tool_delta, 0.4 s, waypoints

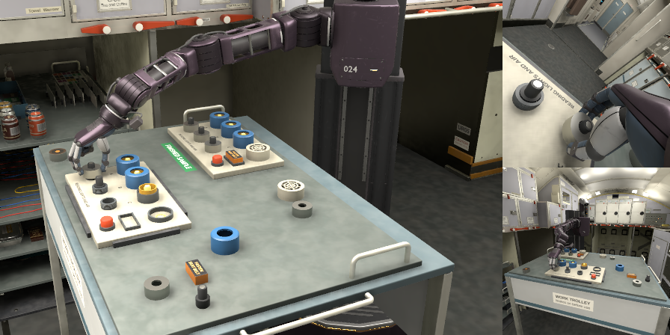R -367 587 1304, -9 100 -1, -92 -9 -38, 37, tips 13 11 105, 20 61 106, 6 60 106, -9 36 47, -19 35 43. Base. Camera 1438, 0 41 91, 100 0 0

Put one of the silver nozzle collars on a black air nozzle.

R496504477500500500526t500488500i500515500m500516500r500497503l501498504 B500500500
